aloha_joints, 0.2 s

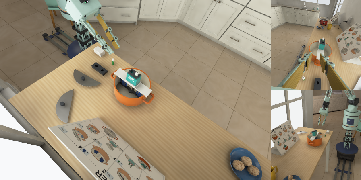R joints 35 41 120 129 37 18, 825 -363 1073, 77 4 -64, 5 -100 1, 38. Torso joints 235. Base. Camera 1190 -725 1539, -23 45 -86, 78 61 12
[0.612, 0.722, 2.100, 2.245, 0.651, 0.314, 0.21, 0.235, 0.000, 0.000, 0.000]

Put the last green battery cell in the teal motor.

[0.652, 0.740, 2.185, 2.243, 0.730, 0.226, 0.21, 0.235, 0.000, 0.000, 0.000]
